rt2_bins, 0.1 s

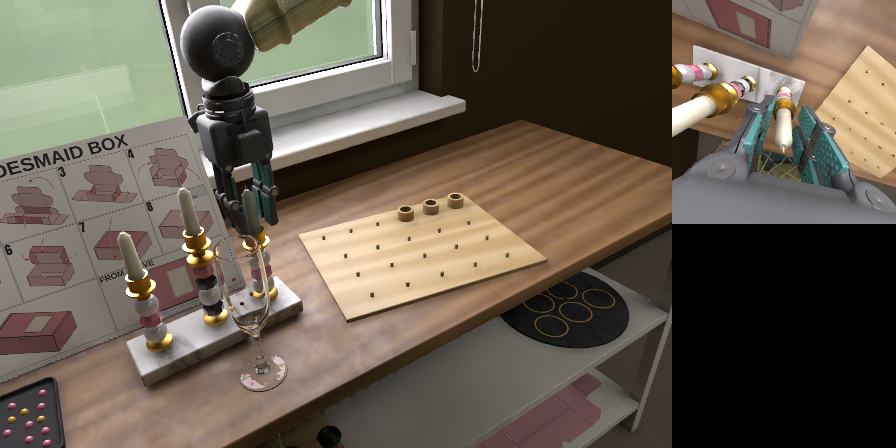R 736 38 936, -1 0 -100, -26 -97 0, 33. Camera 207 423 1286, 59 -62 -51, -75 -65 -8

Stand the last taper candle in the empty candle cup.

0 128 128 136 128 128 128 181
